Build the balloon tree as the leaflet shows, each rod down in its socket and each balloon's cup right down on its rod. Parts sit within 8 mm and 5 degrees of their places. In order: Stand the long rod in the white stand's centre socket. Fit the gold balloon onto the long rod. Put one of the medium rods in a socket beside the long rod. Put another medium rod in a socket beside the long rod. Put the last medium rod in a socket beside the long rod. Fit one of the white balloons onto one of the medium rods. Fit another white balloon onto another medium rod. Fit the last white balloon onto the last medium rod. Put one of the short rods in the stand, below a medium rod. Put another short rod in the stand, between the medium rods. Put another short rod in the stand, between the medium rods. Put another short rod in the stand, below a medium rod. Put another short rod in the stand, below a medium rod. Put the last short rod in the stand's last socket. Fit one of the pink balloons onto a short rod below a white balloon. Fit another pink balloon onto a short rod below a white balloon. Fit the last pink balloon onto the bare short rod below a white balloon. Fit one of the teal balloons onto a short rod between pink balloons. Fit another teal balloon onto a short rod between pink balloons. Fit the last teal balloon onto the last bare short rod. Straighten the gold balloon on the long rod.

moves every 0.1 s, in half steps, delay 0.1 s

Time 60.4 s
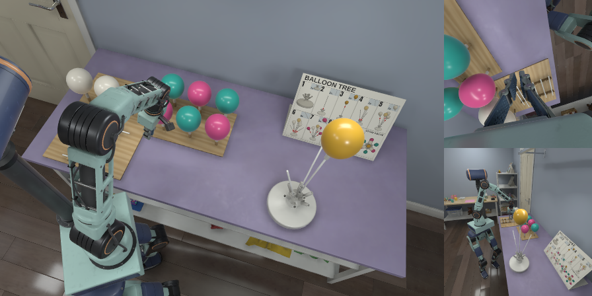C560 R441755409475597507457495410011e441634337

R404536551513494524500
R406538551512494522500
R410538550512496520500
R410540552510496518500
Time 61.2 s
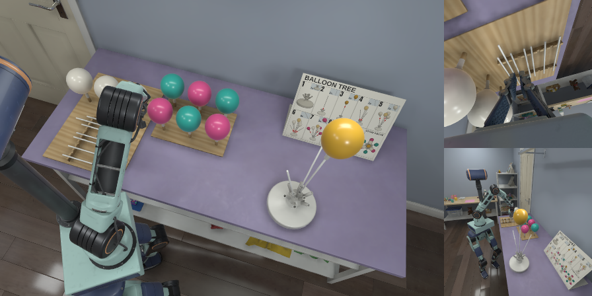C560 R400772430447583516467497406010e449649361

R417544553509498513500
R426540549508498511500
R443532542506500509500
R461524530503500507500
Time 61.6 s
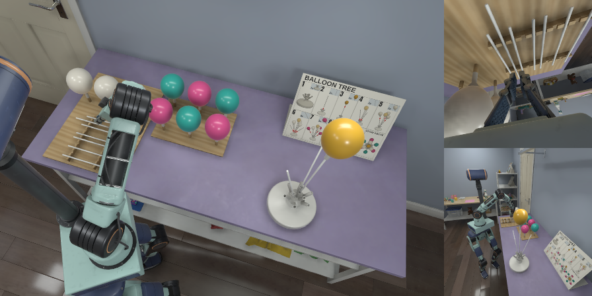C560 R382781441439577518471499404010e449662374

R477516519503500506500
R491506508
R498502502
hold
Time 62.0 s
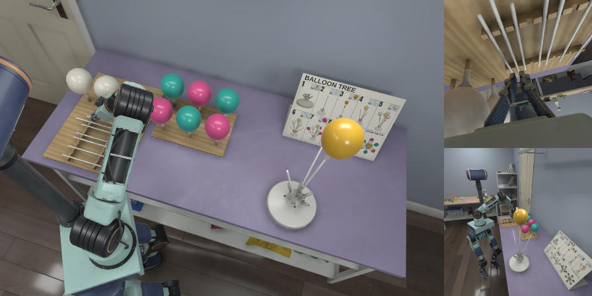C560 R376784446436574519471500404010e449669378

hold
hold
hold
hold
R500514500
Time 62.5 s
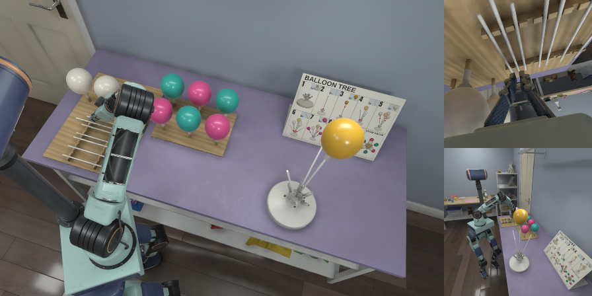C560 R376785446436574519471500404010e449669378

R500528500
R500538500500502498500
R502540500
R500536500
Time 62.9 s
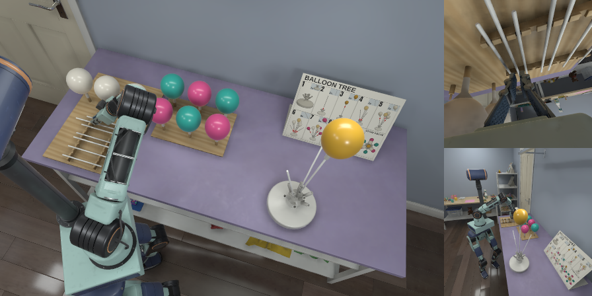C560 R376791445436575520470500405010e450672380

R500526502
R500514502
R500506500
hold
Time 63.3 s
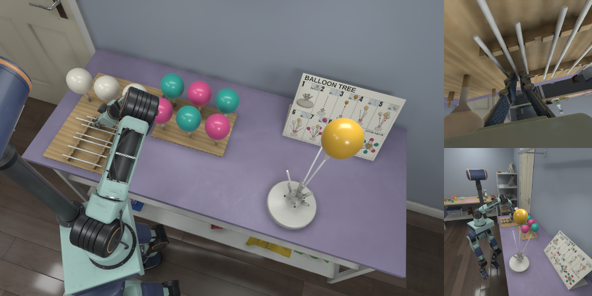C560 R376796446437575520470500405010e451677382

hold
R500500500500500500489
hold
hold
hold
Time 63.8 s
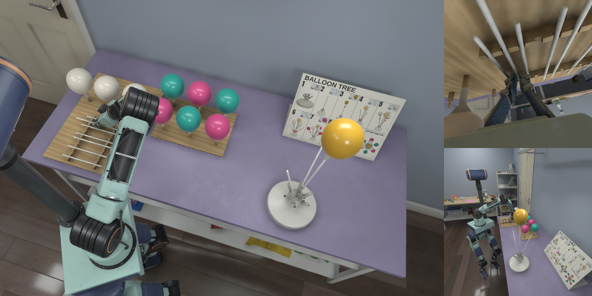C560 R376796446437575520470500405005e451677382

hold
hold
R502498500
R502486500
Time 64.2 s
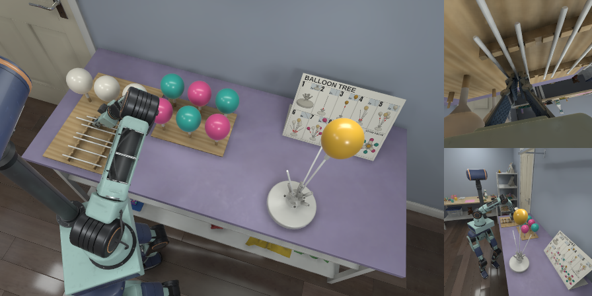C560 R376796446437575520470500405004e451677382

R504470497
R516452487501498496500
R532442474502496491500
R555442457504494487500
